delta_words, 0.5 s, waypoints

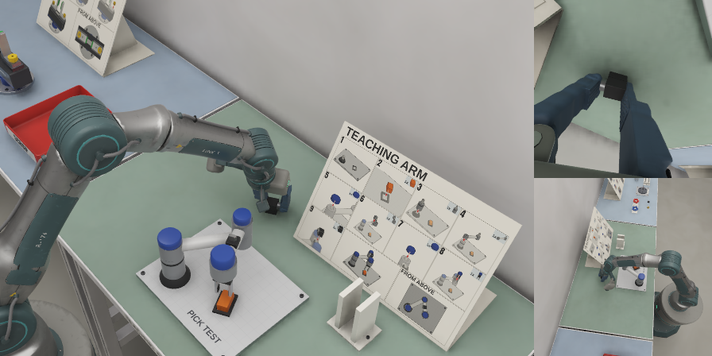R 2 1111 1042, 9 94 32, -96 0 28, 34. Base. Camera 1134, 0 70 71, 100 0 0

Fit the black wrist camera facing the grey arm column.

R left 32 up 53 near 19 tipnear 3 cw 17 tipleft 6 close 34
